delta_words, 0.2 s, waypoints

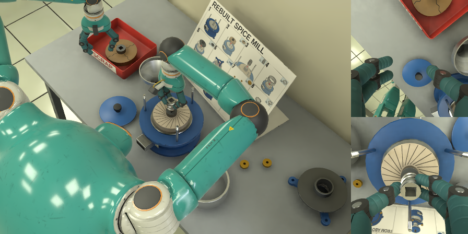R 0 1209 898, 0 100 0, -71 0 71, 18, tips 0 -18 145, 12 16 146, -12 17 146. L -236 1179 1095, 0 100 1, 100 0 7, 49, tips 0 34 145, 12 -32 147, -12 -32 146. Base. Camera 1382, 1 82 57, 100 -1 0

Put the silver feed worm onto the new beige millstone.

R down 5 tipaway 0 close 15t500515494i500489496m500488496 L right 0 open 1t500500500i500500499m500500500 B500500500
